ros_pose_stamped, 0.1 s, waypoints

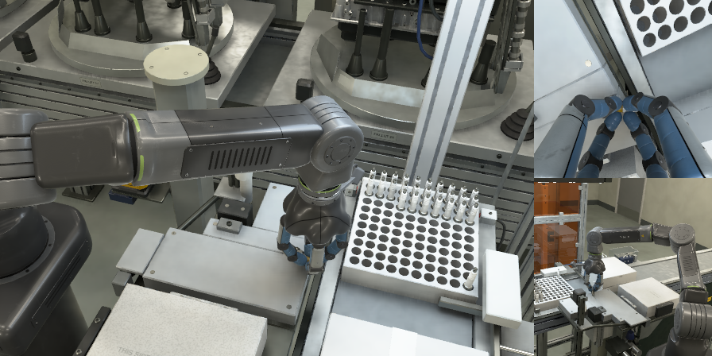R 105 -516 897, 0 1 -100, -95 -32 0, 10, tips 0 -13 146, 12 -1 146, -1 13 146, -13 0 146. Camera -413 -591 1568, 69 20 -69, 28 -96 1
pose: {position: {x: 0.1048, y: -0.5157, z: 0.8971}, orientation: {x: -0.814, y: 0.582, z: 0.002, w: 0.004}}
gripper: {position: 0.0096}
thumb: {thumb_x: 0.0000, thumb_y: -0.0130, thumb_z: 0.1463}
index: {index_x: 0.0118, index_y: -0.0011, index_z: 0.1460}
middle: {middle_x: -0.0012, middle_y: 0.0125, middle_z: 0.1460}
ring: {ring_x: -0.0133, ring_y: 0.0003, ring_z: 0.1462}

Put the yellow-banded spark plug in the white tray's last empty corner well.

pose: {position: {x: 0.1073, y: -0.5257, z: 0.8887}, orientation: {x: -0.799, y: 0.602, z: -0.001, w: 0.002}}
gripper: {position: 0.0000}
thumb: {thumb_x: 0.0000, thumb_y: -0.0076, thumb_z: 0.1435}
index: {index_x: 0.0058, index_y: 0.0021, index_z: 0.1430}
middle: {middle_x: 0.0023, middle_y: 0.0065, middle_z: 0.1430}
ring: {ring_x: -0.0063, ring_y: -0.0038, ring_z: 0.1426}
